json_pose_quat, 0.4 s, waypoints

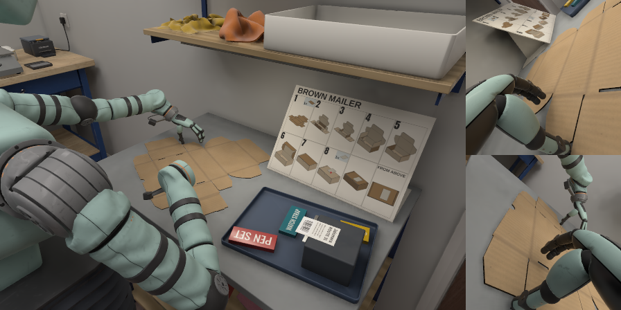R 413 -39 822, 15 18 -97, 62 75 24, 71, tips 16 -5 104, 18 79 105, 3 79 105. L 677 154 821, 10 -21 -97, -41 88 -24, 67, tips 12 1 104, 17 -79 105, 4 -79 105. Base. Camera -60 -647 1415, 66 53 -52, 62 -78 -1
{"right": {"position": [0.413, -0.039, 0.822], "rotation": [0.040, 0.337, 0.934, 0.112], "gripper": 0.071, "thumb": [0.016, -0.005, 0.104], "index": [0.018, 0.079, 0.105], "middle": [0.003, 0.079, 0.105]}, "left": {"position": [0.677, 0.154, 0.821], "rotation": [0.027, -0.215, 0.969, -0.116], "gripper": 0.067, "thumb": [0.012, 0.001, 0.104], "index": [0.017, -0.079, 0.105], "middle": [0.004, -0.079, 0.105]}, "base": [0.000, 0.000, 0.000]}

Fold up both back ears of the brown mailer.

{"right": {"position": [0.414, -0.055, 0.819], "rotation": [0.031, 0.274, 0.955, 0.113], "gripper": 0.066, "thumb": [0.012, 0.001, 0.105]}, "left": {"position": [0.646, 0.169, 0.820], "rotation": [0.026, -0.215, 0.970, -0.111], "thumb": [0.014, 0.001, 0.104]}}
